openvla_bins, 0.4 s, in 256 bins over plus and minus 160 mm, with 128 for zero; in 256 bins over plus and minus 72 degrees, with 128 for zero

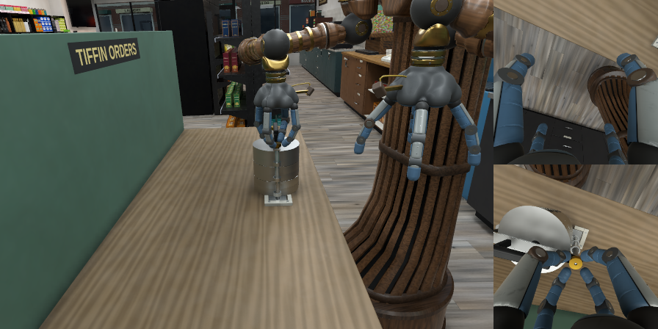R 94 -76 1038, 5 93 38, -50 35 -79, 34, tips 0 -27 179, 27 0 179, 0 27 179, -26 0 179. L 356 -26 708, 5 92 38, -91 -12 40, 195, tips 0 110 179, 110 0 179, 0 -110 179, -110 0 179. Base. Camera 537, -5 -93 -38

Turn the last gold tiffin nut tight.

128 130 129 128 128 128 35 128 132 128 124 128 128 128 124 128 132 128 128 128 128 128 128 128 128 255 128 128 128 128 128 128 128 128 128 128 128 128 128 128 128
